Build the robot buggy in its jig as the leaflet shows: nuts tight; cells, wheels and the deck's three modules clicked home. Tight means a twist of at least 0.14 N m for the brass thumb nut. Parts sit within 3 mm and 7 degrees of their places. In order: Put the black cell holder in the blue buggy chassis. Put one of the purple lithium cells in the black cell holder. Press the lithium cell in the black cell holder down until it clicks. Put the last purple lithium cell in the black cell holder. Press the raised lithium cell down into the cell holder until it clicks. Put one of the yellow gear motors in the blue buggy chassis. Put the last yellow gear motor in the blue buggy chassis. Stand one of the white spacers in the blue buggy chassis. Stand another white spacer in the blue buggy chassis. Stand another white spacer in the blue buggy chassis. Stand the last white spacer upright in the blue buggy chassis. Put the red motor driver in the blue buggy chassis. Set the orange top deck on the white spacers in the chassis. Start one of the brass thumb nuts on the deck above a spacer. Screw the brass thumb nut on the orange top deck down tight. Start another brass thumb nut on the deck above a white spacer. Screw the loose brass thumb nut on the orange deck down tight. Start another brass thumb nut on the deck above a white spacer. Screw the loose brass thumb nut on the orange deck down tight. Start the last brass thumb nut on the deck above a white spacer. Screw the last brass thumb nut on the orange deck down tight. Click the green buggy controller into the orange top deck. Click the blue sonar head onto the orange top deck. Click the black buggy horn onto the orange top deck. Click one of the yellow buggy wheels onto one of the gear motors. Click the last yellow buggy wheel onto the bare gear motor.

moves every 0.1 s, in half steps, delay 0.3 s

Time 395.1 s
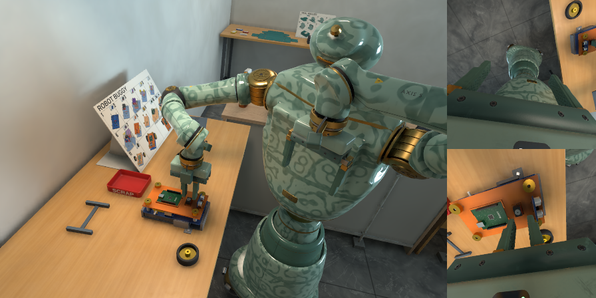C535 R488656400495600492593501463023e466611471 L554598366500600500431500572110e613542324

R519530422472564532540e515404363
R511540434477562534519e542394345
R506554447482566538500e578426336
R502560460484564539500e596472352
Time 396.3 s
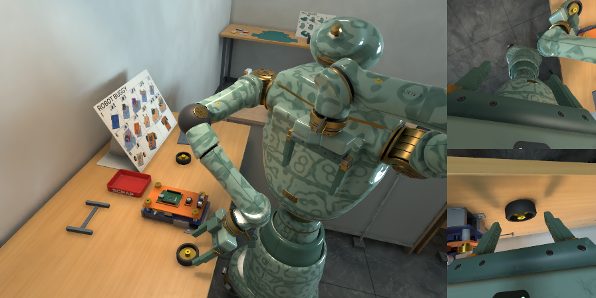C535 R493673369430571492511500401082e488594415 L554598366500600500431500572110e613542324

hold
R503500501
R507502501499500498500e503496497
R504504500e504494494
R498506501e503494497
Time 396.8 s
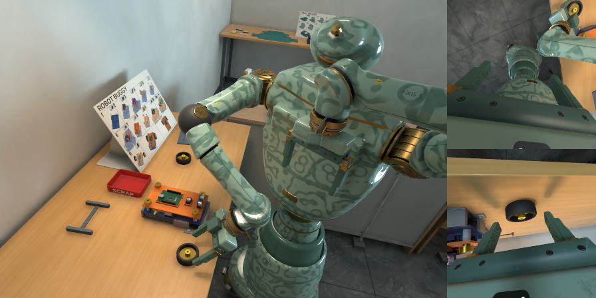C535 R494673369429570492511500401082e488594415 L554598366500600500431500572110e613542324

R489512500e503496497
R482518499e505496496
R478522499e502504499
R478520499
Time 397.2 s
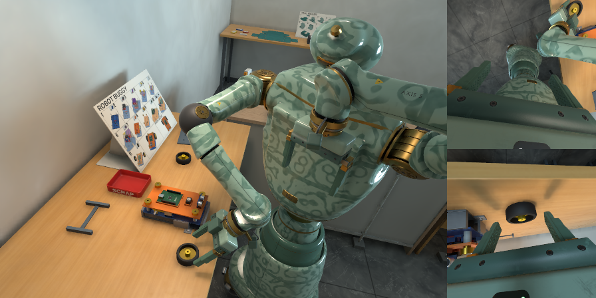C535 R494674369430571492511500401082e489593414 L554598366500600500431500572110e613542324

R482518499
R489512500
R496504500
R498500501
